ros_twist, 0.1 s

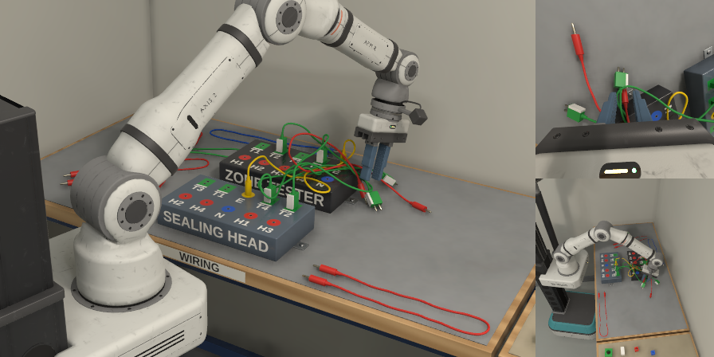R 645 -63 65, -27 -1 -96, -96 9 26, 26. Base. Camera -632 -1001 805, 65 63 -43, 70 -71 2

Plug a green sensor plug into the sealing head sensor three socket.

twist: {linear: {x: -0.017, y: 0.009, z: -0.034}, angular: {x: 0.07, y: -0.32, z: -0.19}}
gripper: {position: 0.026}
cmd_vel: {linear: {x: 0.000, y: 0.000}, angular: {z: 0.00}}
